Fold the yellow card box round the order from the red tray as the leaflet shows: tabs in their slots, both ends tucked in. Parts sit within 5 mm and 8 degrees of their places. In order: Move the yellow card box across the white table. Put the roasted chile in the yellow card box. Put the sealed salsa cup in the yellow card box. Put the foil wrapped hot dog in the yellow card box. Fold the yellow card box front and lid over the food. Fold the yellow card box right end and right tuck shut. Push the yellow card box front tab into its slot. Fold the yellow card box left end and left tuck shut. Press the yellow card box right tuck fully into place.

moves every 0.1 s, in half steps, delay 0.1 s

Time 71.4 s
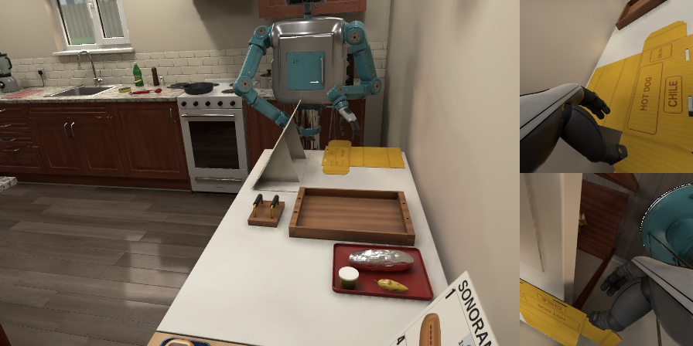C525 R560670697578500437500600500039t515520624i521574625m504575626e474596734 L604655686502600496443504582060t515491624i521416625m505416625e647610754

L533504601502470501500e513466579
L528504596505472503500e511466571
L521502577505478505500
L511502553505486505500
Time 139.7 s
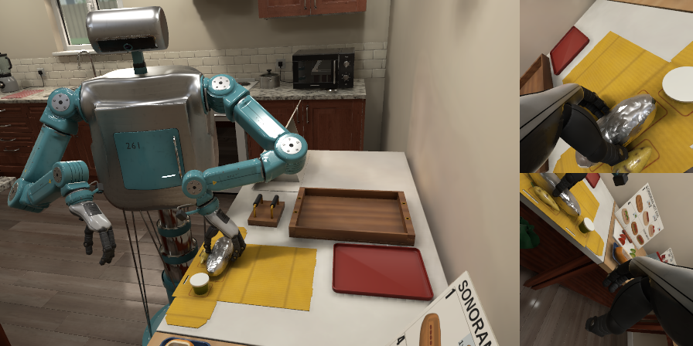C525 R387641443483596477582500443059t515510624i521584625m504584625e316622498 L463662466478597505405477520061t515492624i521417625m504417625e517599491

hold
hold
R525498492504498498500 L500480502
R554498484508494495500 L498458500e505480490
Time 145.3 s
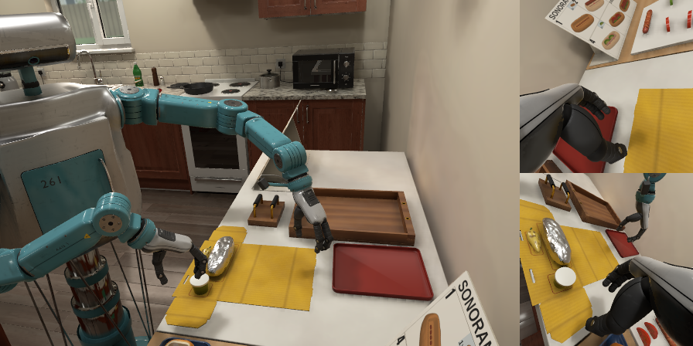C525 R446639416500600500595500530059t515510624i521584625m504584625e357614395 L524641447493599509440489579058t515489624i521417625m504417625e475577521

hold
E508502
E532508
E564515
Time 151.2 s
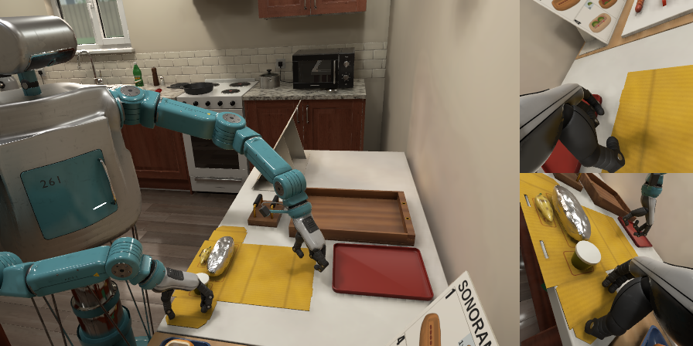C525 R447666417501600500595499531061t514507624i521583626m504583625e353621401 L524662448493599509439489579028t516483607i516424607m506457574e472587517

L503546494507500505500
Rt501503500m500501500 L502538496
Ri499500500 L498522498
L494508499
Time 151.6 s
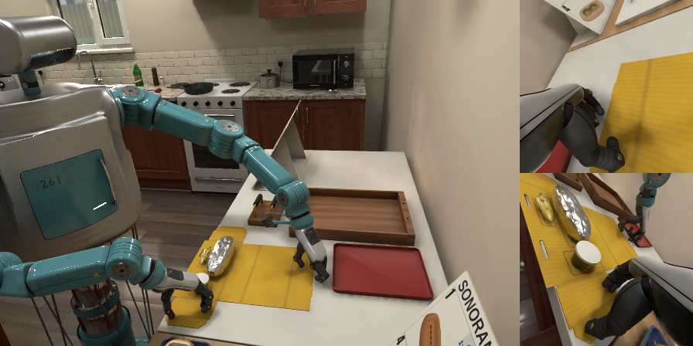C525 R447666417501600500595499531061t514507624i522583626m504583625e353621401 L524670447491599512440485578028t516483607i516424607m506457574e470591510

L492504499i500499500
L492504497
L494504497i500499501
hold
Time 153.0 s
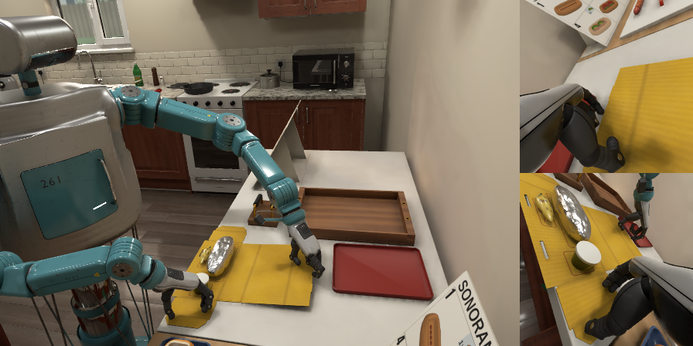C525 R447666417501600500595499531062t514506624i521583625m504583625e353621401 L522665447501600500439501579029t516483607i516421609m506457574e472588523

L488468499489500493500
Rt501505500i500499500m500500501 L486468502489502493500
L484468500489502493500i501505498
Rt501504500m500501500 L480468500489502491500
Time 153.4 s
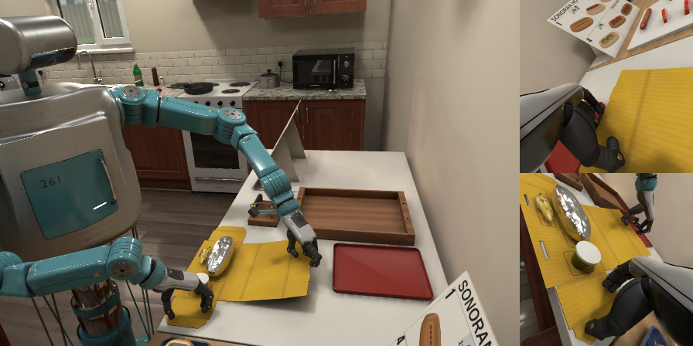C525 R447666417501600500595499531062t514506624i521583625m504583625e353621401 L520658447506600493439510578029t516483607i516421608m506457574e472586529

Ri500501500 L478468501489502491500
L476468501489502491500i501506499
Rt501504501 L474468501489502491500
L472470501489502491500
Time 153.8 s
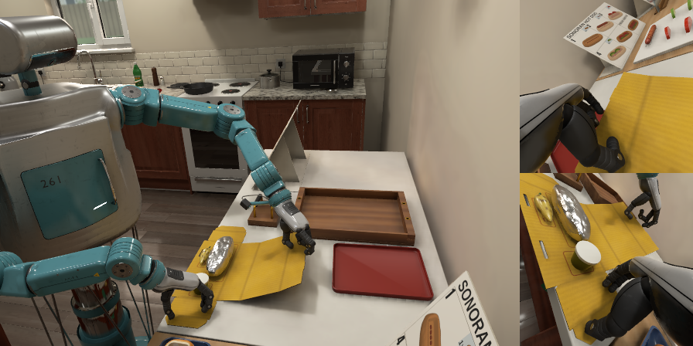C525 R447666417501600500595499531062t514506624i521583625m504583625e353621401 L517649447514598483440522577029t516483607i516422607m506457574e470585539

L470472502489502491500i501506499
L472474501489502491500i501506499
Rt501504500 L476480501491502493500
Rt501505500i500499500 L498506496498502500500
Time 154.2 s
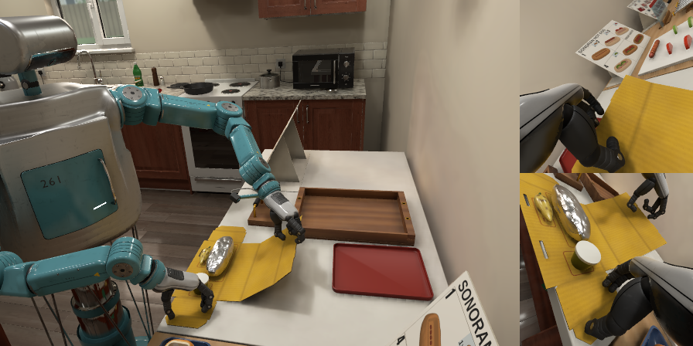C525 R447666417500600500595500531062t514506624i522583625m504583625e353620401 L512643448519595476442531575028t516483607i516423607m506457574e468585545

Rt501506500 L525538493509500509500
Rt501505500 L545562489518500516500
Rt501504501 L551570488524500519500
Ri499500501 L547566490527500521500e524492415
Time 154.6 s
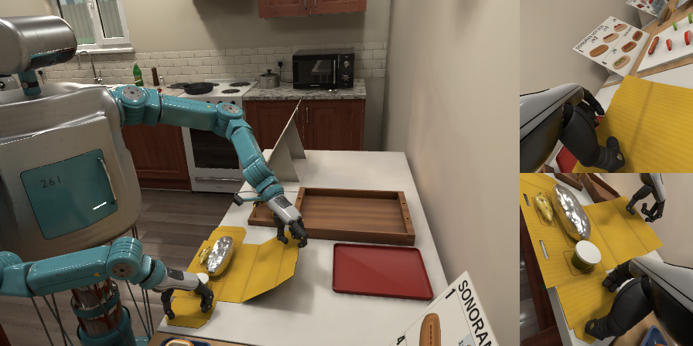C525 R447666417501600500595499531062t514506624i522583625m504584625e353621401 L517651447513597482440522577027t516483607i516425607m506457574e471586535

L541556491529498521500i500502499
Rt501505500i499499500 L530534494529496521500
Rt501508500i500497500m500499500 L516514498527492521500i499497501
Rt501511500i500495500m500498500 L510502499520492518500i499496501
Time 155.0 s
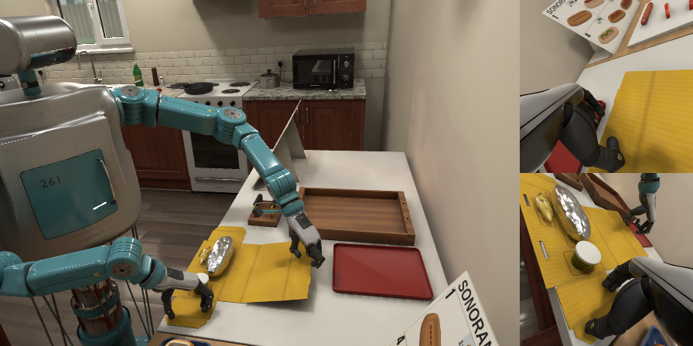C525 R447666417501600500595499531062t514507624i521583625m504584625e353620401 L523660446500600500437500578026t516483607i517427606m506457574e473585522

Rt501510500i500496500 L506500499516494512500
Rt501509500i499497500 L504502500509496507500
Rt501507500i499498500
Rt501506500m500501500
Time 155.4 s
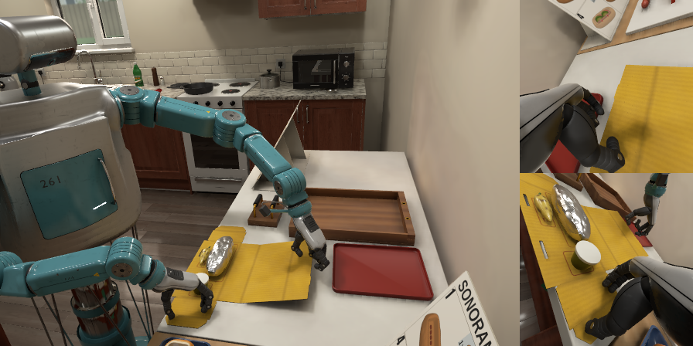C525 R447666417501600500595499531061t514507624i522583625m504583625e353620401 L523660447490599511435485574028t516483607i516423607m506457574e473584514

Rt501505500i500499500
Rt501504500
L502514500
L500528500502500502500
Rt501503501i500500501 L498532500
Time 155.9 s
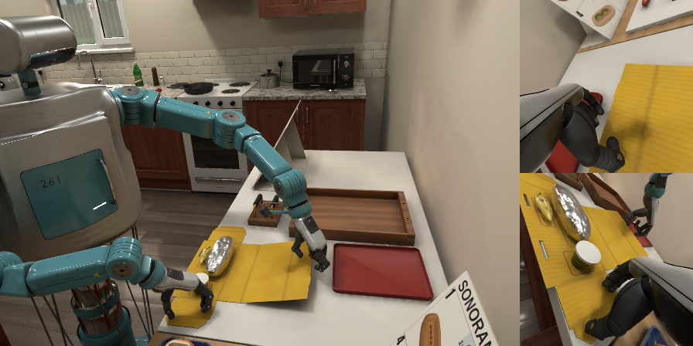C525 R447666417501600500595499531061t514507624i522584625m504583625e353621401 L523662447490599512434485574028t516483607i516423607m506457574e473585514

L498528500502498502500
Ri499500500 L492520503498498496500
Rt501505500 L482510504491498491500
Rt501508500i499497500m500499500 L482506504488492487500
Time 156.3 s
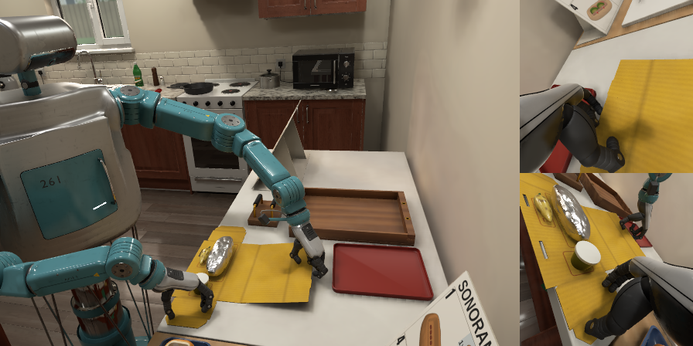C525 R447666417501600500595499531062t514507624i521583625m504583625e353621401 L522666448491599511433486573028t516483607i516423607m506457574e472587513

Rt501509500 L488506499486486486500
Rt501508500 L489508495484480482500t501501500
Rt501507500i500498500 L489508495482478480500i500503499
Rt501506500i500499500 L491510493479478478500i500504499e487526528
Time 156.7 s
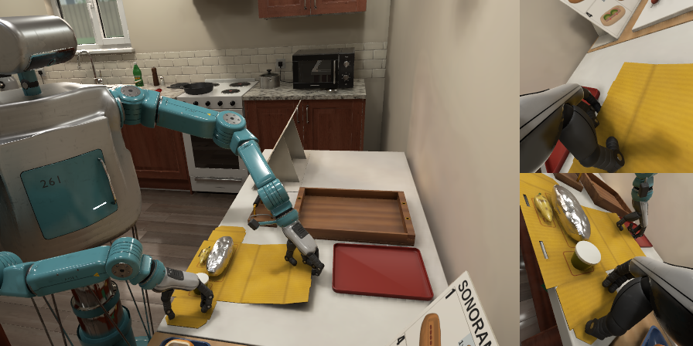C525 R447666417501600500595499531061t514507624i521583625m504583625e353621401 L520667447504600498423505564030t515483606i515420608m506457574e472589524

Rt501505500m500501500 L491510493481478476500i501505499
L489504491483478474500i501506499
Rt501504500i499500500 L487500491483478474500i501507498
L485494494485476474500
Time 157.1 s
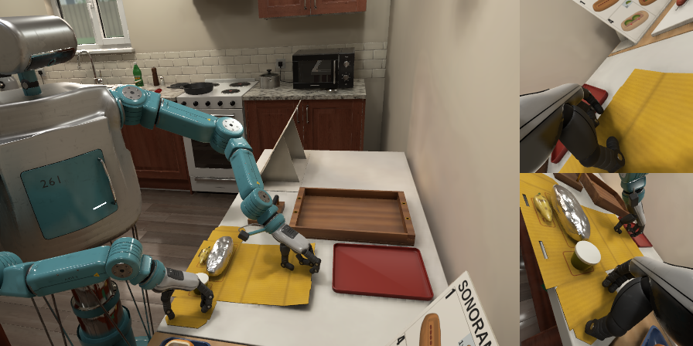C525 R447666417501600500595499531062t514506624i522583625m504583625e353621401 L519667446520597488417523551030t516483606i516420608m506457574e469594527

L479490494487476475500i501507498
L473484495492480485500
Rt502504501 L465482496500484500500
L470478502506488515500i500499500
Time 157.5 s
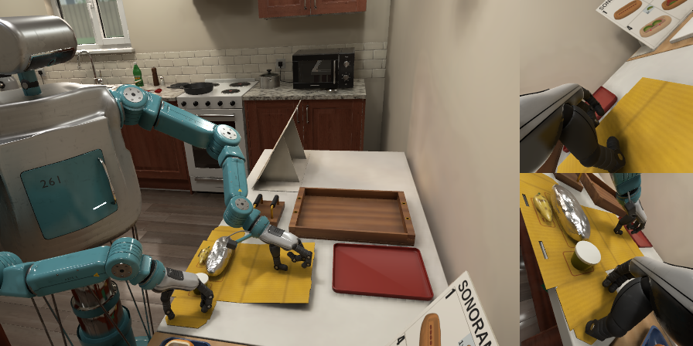C525 R447666417501600500595499531062t513506624i521583625m504583625e353621401 L514663446534593486414537534027t516483607i517427607m506457574e466600528

L468482504511494527500i500497501
L464486506512498533500
L462490506512500535500i500498501e514472500
Rt502505500 L459498507512500531500
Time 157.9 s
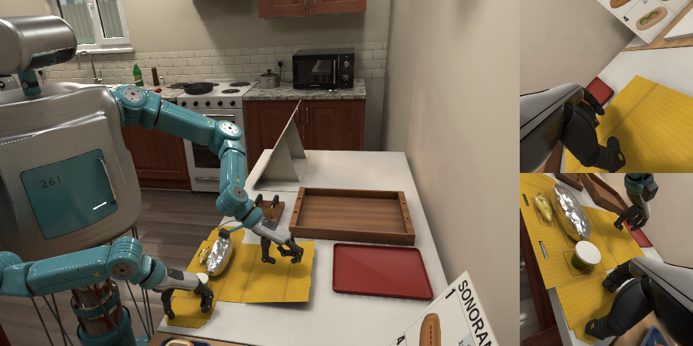C525 R447666417500600500595499531062t514506624i521583625m504583625e353620401 L505660448514599495407515534028t516483607i517424608m506457574e468596529

Ri500499500 L456504505509500525500
L457516507506500519500
L461524507506500517500
Rt501504501i500500501 L468532506505500511500
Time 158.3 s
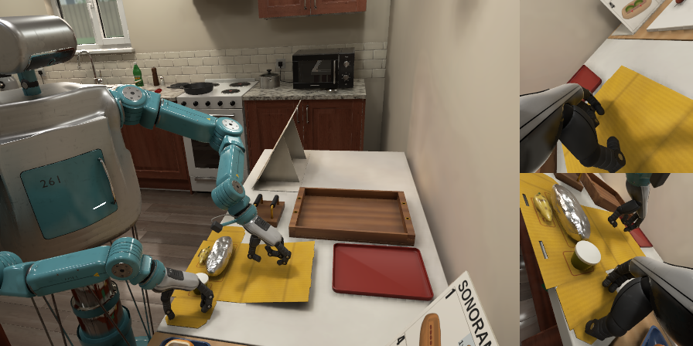C525 R447666417501600500595499531062t514506624i522583625m504583625e353620401 L495662450499600500406499534028t516483607i516423608m506457574e468595529

L476532503503500508500
L482532502
Rt501505500i499500500 L488528501
Rt502508500i499497500m500499500 L494518501
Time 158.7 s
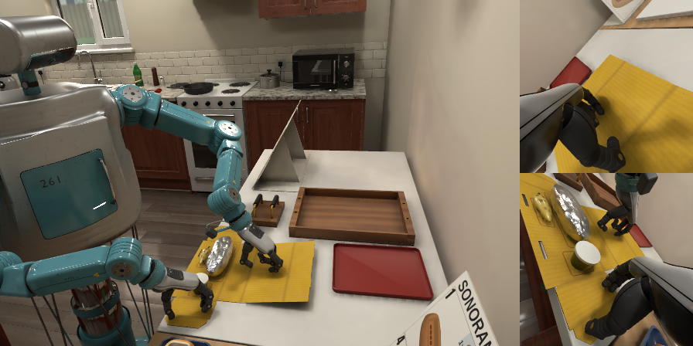C525 R447666417501600500595499531062t514506624i522583626m504584625e353620401 L491668451495600502406495534028t516483607i516423608m506457574e467598529

Rt502510500m500498500 L498508498
Rt502509500m500499500
Rt502508500i500498500
Rt502506500i500499500m500501500 L504500500i499500499
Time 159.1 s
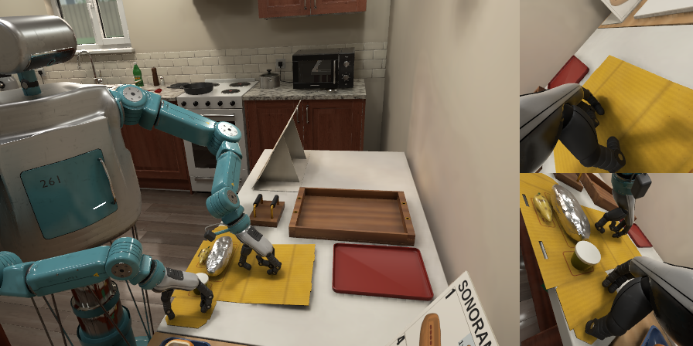C525 R447666417501600500595499531061t514507624i521583626m504582625e353620401 L490669451495600502406495534028t516483607i516423608m506457574e467598529

Rt502505500 L514484498
Rt501504500 L528464495
Ri499500500 L539454491500500504500
L547456490503500508500
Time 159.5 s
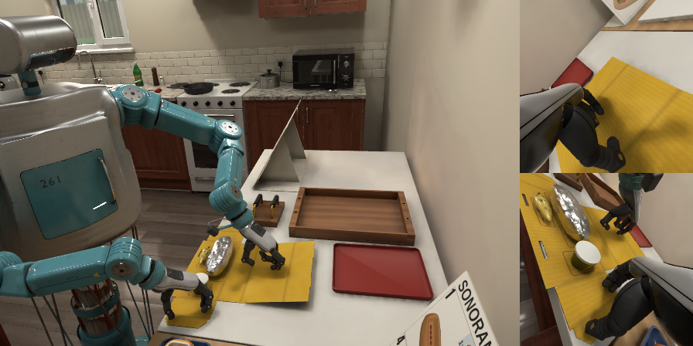C525 R447666417501600500595499531062t514506624i522583625m504583625e353620401 L495663450495600502406494534028t516483607i516423607m506457574e468595529

Rt501504501m500501501 L557464489503498512500i500500501e518472478
L563472487504496514500
L557480485503492512500
Rt502503500 L545486487503490510500
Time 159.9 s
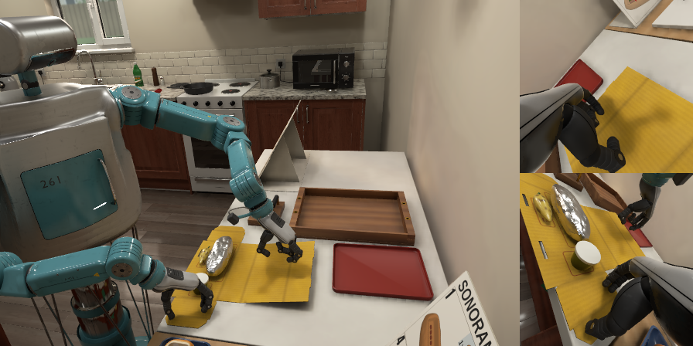C525 R447666417501600500595499531061t514506624i521583625m504583625e353621401 L506656447486599504406485531028t516483607i516423608m506457574e471591523

Rt502504500m500501500 L527492491503492506500
Rt502505500
Rt502504500
hold
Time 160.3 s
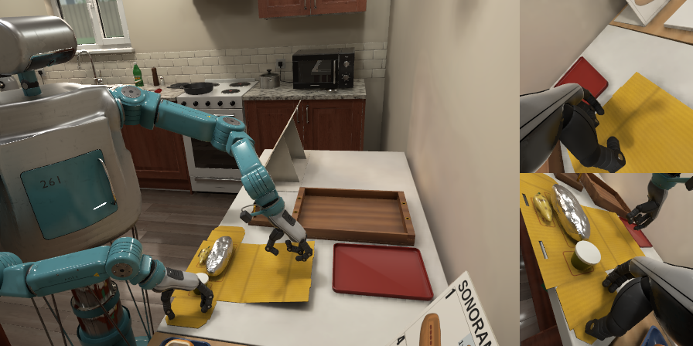C525 R447666417501600500595499531062t514507624i521583625m504583625e353621401 L509655446483598505405482527028t516483607i516423608m506457574e471590519

L504504500
L510506501500506498500
L516508502500516498500
Rt501503501 L525510503500524498500
L530510502500530500500
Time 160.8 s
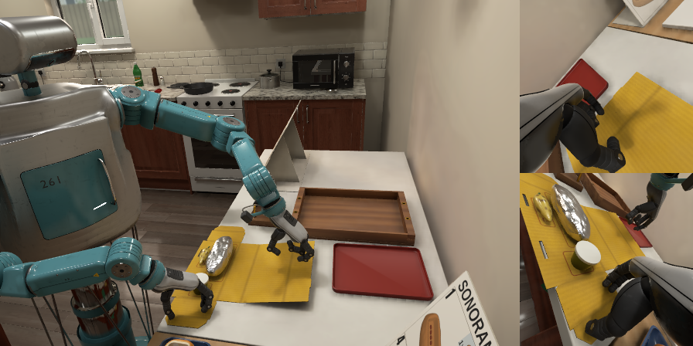C525 R447666417501600500595499531062t514507624i521583625m504583625e353621401 L511655446484599505407483532028t516483607i516423608m506457574e471590520

L532512502500534500500
L532512502498534498500
Rt502504500 L533512504498534498500
Rt502505500i500499500 L533514504500534498500
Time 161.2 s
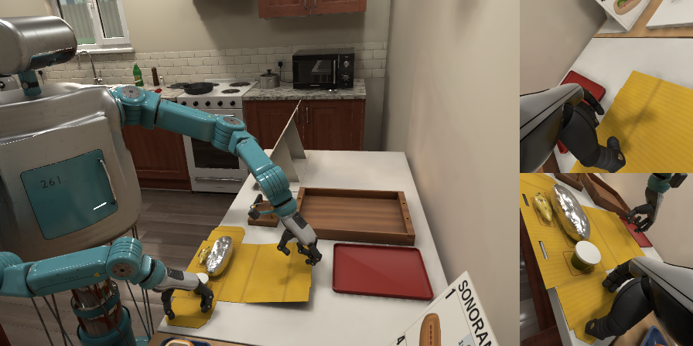C525 R447666417501600500595499531062t514507624i521583625m504583625e353621401 L518658447487599509418484556028t516483607i516423608m506457574e471590519

L529524503502530498500
L523538503502524500500
Rt501504500 L512544501500516502500
Ri499500500 L504542500500508502500
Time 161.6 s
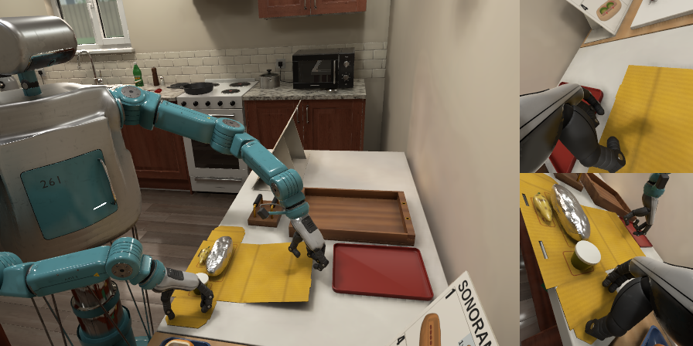C525 R447666417501600500595499531062t514507624i522584625m504583625e353621401 L523663448489599512431484571028t516483607i516423608m506457574e470593515

L492528503498502496500
Rt501503501 L482514504495502493500
L484504504495500495500
L492504501498500498500
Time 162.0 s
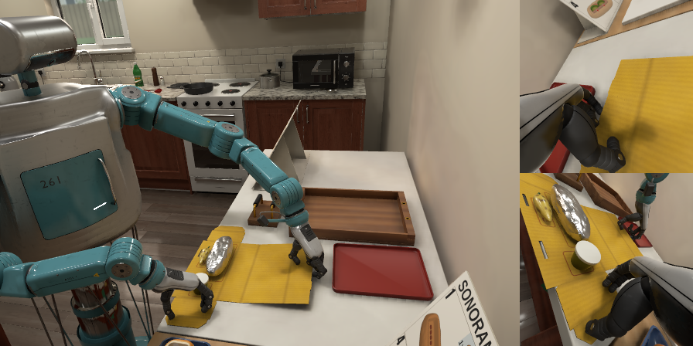C525 R447666417501600500595499531062t514506624i521584625m504583625e353621401 L521668449492599510433487573029t516483607i516423608m506457574e470594517

L498504498i500502499
hold
Rt502504500
Rt502505500 Li501503499
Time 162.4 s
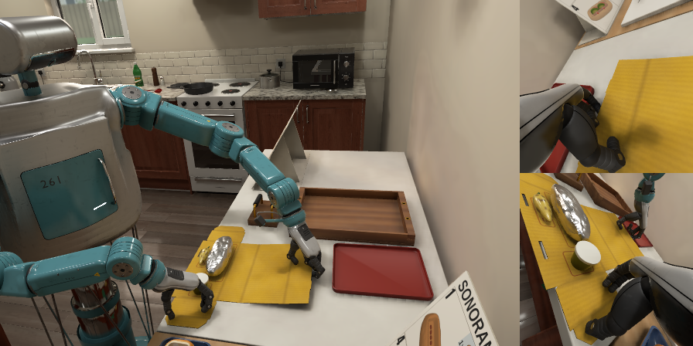C525 R447666417500600500595500531062t513506624i521583625m504583625e353621401 L521668449492599509433488573029t516483607i516421608m506457574e470594519

Ri500499500
Rt502504501i500500501 L498502498496494496500t499500500
L496502496491488491500i500504499e499498522
L493502495486482486500
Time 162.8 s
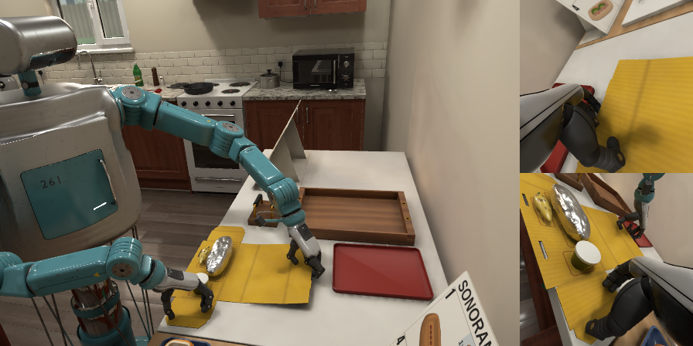C525 R447666417501600500595499531062t514506624i521583625m504583625e353621401 L521668449493599508431489572029t516483607i516422608m506457574e469595520

Rt501505500 L493504495484478482500t501500500
Rt502509500i499497500m500499500 L491504495481478478500i501504499
Rt502510500i499496500m500498500 L491504495481480474500
L489502493483480474500t502501500
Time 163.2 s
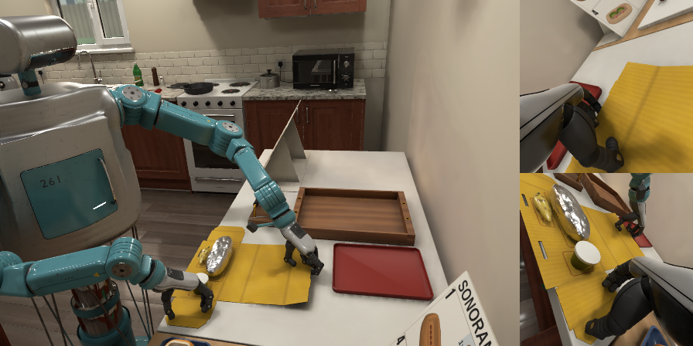C525 R447666417501600500595499531061t514507624i521583626m504583625e353620401 L520667448508600495420509560028t515483606i516422608m506457574e467598528

Rt502508500i500497500 L489502493483480476500
Rt502507500i500498500m500501500 L491500493486484480500t502501501i500505498
Rt502506500i500499500 L493500495490488485500
Rt502505500 L496500496495492491500
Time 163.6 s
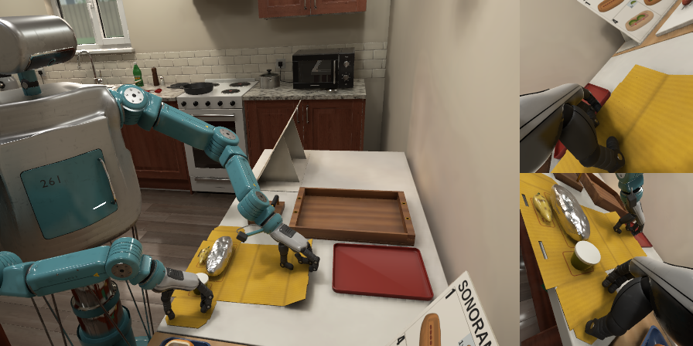C525 R447666417501600500595499531061t514507624i522583626m504582625e353620401 L519667447522597487416526549029t516483607i516422608m506457574e464603530

Ri499500500m500501500
Rt501504500 Lt501501500
hold
Rm500501500
Rt502503501 L498504496497496494500
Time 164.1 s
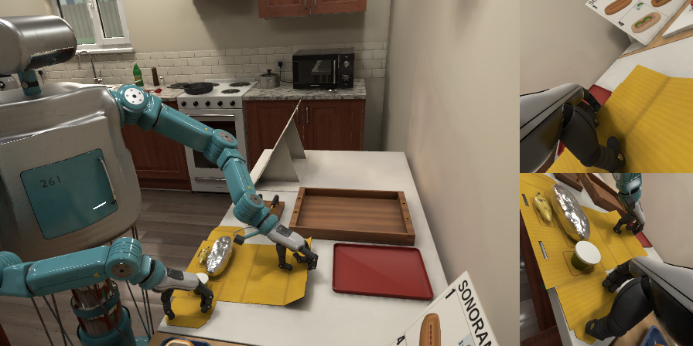C525 R447666417501600500595499531061t514506624i521583625m504583625e353620401 L518666447526595486416530545028t517483607i516423607m506457574e462605530

L494500497495492491500
L487496495494486487500
L481490496494484485500e488518497
Rt502506500i500499500 L473486497497486492500
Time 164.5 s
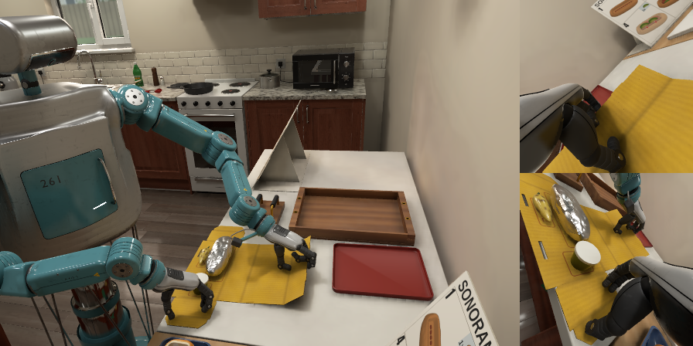C525 R447666417501600500595499531062t513506624i521583625m504583625e353620401 L517665447534593485415537538029t517484607i516423607m506456574e460608530

Rt502507500 L470486500501488506500t499500500
L472490499504492514500
L478494499506496513500
Rt502506500 L488498497m500500501
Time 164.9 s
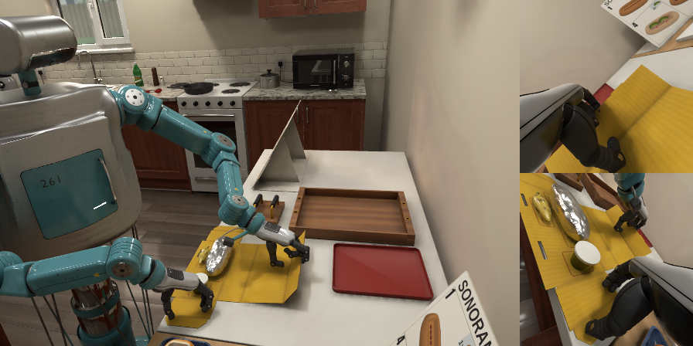C525 R447666417501600500595499531062t513506624i522583625m504584625e353620401 L512661447532594488411534531030t516484607i516422608m506457574e461607530

Rt502505500i499500500
hold
Rt502504501 Li501506498
L496504496500500502500m501499501
L488500497503500510500
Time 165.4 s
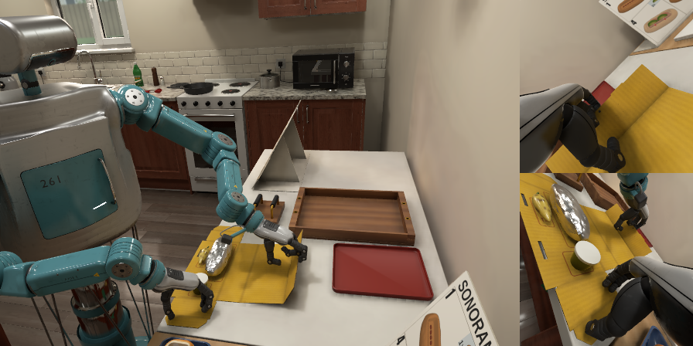C525 R447666417501600500595499531062t513506624i521583625m504584625e353620401 L511661447530595490410532531029t516484607i516422608m506457574e461607530

L480496500506500517500i501507498
Rt502506500i500499500 L470494504509500525500m500499501
Rt502507500 L462496504510500531500
Rm500499500 L454502505510500531500
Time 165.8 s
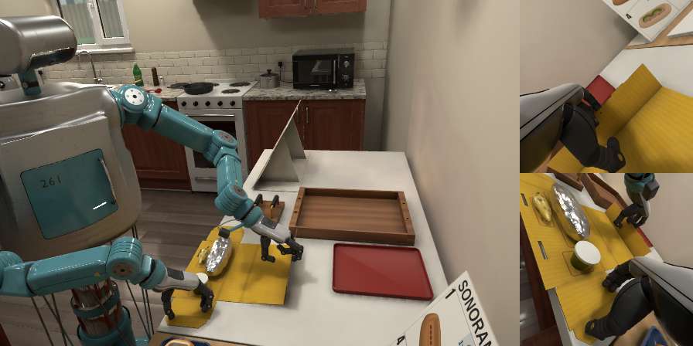C525 R447666417501600500595499531062t513506624i522583625m504584625e353620401 L505659449514599495406515532029t516484607i516424607m507456574e463604530

L451508508507502525500
Rt502506501m500500501 L454516505507502521500m499500501
Rt502505501i499500501 L458526505506500517500
L466532504505500511500i500502500m500501499
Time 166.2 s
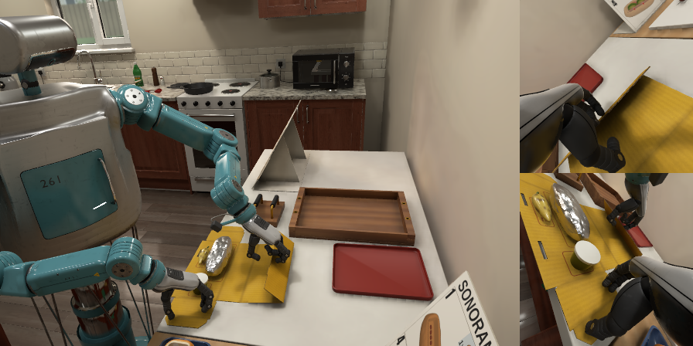C525 R447666417501600500595499531062t514506624i522583625m505583625e353620401 L495662451499600500405499532027t516484607i517427606m506456575e462605531

L476534503503500508500i500501501e496506500
Rt502508500i499498500m500499500 L484532502i500499501
Rt502510500i499497500 L488528501i500498501
Rm500498500 L492520501
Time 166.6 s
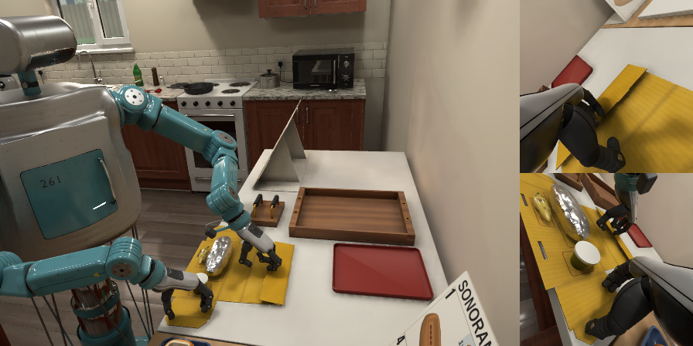C525 R447666417501600500595499531061t513506624i522583626m504583625e353620401 L490668452496600502405495532027t516484607i517426607m507457574e461606531

Li499498501
Rt502509500m500499500
Rt502508500i500498500 Li499498502
Rt502506500 L504504500i499497502
Ri500499500m500501500 L514488498
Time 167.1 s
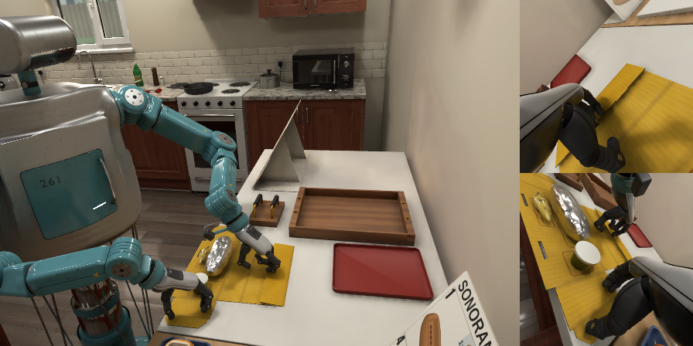C525 R446666417501600500595499531061t513507624i522583626m505583625e353620401 L490668452496600501406496532028t516484607i516425607m507457574e461607531

Rt502505500 L526470497i499497502
Rt502504500i499500500 L539456493502500504500
L549454490503500508500
L559462489503498512500i500499500
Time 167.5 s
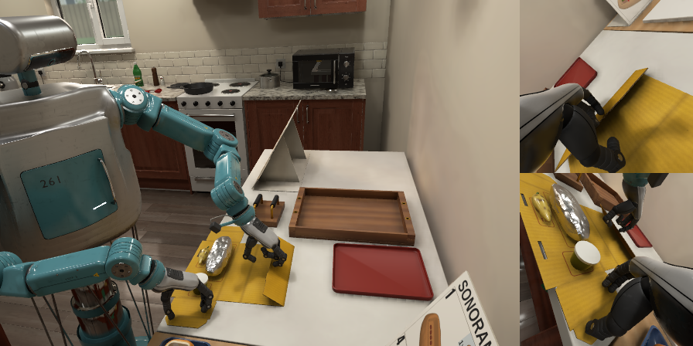C525 R447666417501600500595499531061t513506624i522583625m505583625e353621401 L495661451494600502406494532029t516484607i516422609m507457574e463604530

L563472487504496514500
Rt502504501 L557480487503492512500i500501499
L547486488503488510500
Ri500501500 L527492493
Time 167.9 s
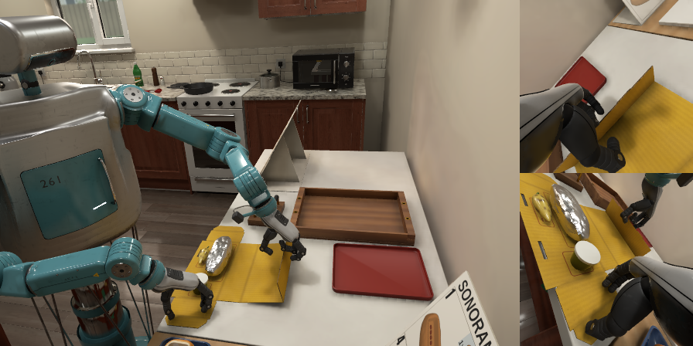C525 R447666417501600500595499531061t513506624i521583625m504583625e353621401 L506656448485599505405484528029t516484607i516422608m507457574e466600523

Rt502503500 L512498497
Rt502504500i499500500
Rt502505500
Rt502504500
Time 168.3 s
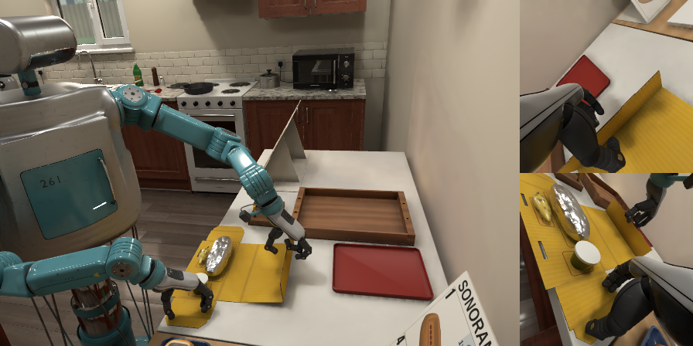C525 R447666417501600500595499531061t513506624i522583625m505583625e353620401 L509655448484599505405483526029t516484607i516423608m507457574e467599520

L498490498500498502500
L492472499500496504500
L488462499501494506500
L488466499501494506500
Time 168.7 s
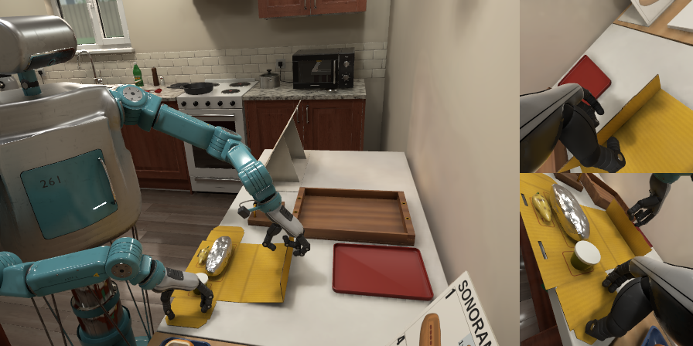C525 R447666417501600500595499531062t513506624i521583625m504583625e353621401 L507650448481598504405481523029t516484607i516423608m507457574e468598521

Ri500501500 L494478499
hold
Rt502503501 L502500500
hold
